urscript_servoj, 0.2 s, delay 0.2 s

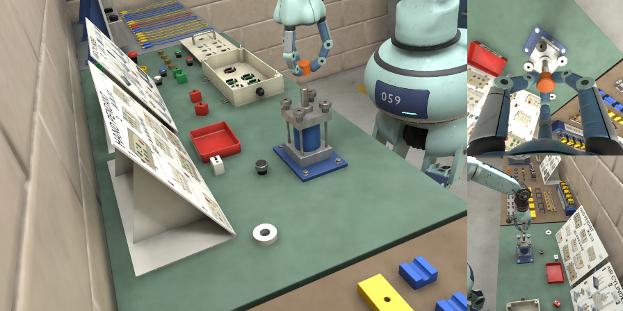R joints 5 12 109 1 54 -77, 435 -39 224, 0 0 -100, 33 94 0, 22, tips 0 -18 145, 17 11 145, -17 10 145. Torso joints 313. Base. Camera 1046 455 546, -52 -65 -55, -71 69 -15
servoj([0.0923, 0.2111, 1.9056, 0.0120, 0.9384, -1.3365])
rq_move(216)
set_thumb([0.000, -0.018, 0.145])
set_index([0.017, 0.011, 0.145])
set_middle([-0.017, 0.010, 0.145])
set_torso([0.313])
set_base([0.000, 0.000, 0.0000])

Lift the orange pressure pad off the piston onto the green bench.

servoj([0.0031, 0.2218, 1.9456, 0.0025, 0.8879, -1.2423])
rq_move(242)
set_thumb([0.000, 0.004, 0.133])
set_index([-0.010, -0.006, 0.127])
set_middle([0.010, -0.006, 0.127])
set_base([0.000, 0.000, 0.0001])
